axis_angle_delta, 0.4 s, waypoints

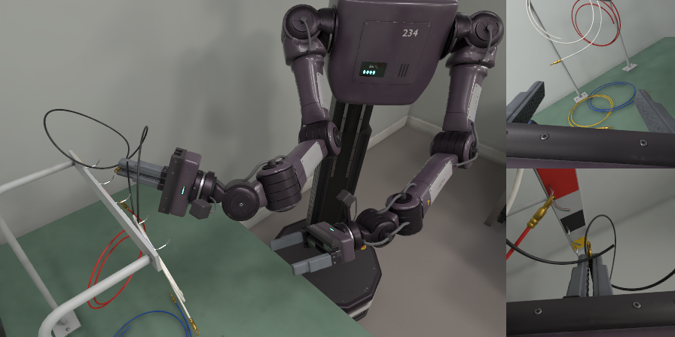R 551 -549 381, -2 -96 28, -28 27 92, 5. L 580 -256 200, 38 -92 -4, -82 -32 -48, 110. Camera 1001 -313 741, -79 -3 -61, -5 100 2

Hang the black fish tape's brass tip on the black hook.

right position: -1.1 0.8 1.8; rotation: -0.07 0.97 0.21 13.5; gripper: 0.0
left position: 0.0 0.0 0.0
